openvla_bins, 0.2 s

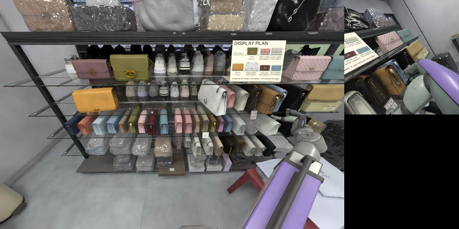R 609 -5 640, -20 -34 92, 95 -31 9, 84, tips 15 -2 122, 21 97 121, 4 97 123, -12 98 120, -28 97 101. Base. Head -2 33. Camera 1348, 0 -84 -55

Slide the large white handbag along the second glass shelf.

128 128 128 128 128 128 231 128 128 128 128 128 128 128 128 128 128 128 128 128 128 128 129 164 128 128 128
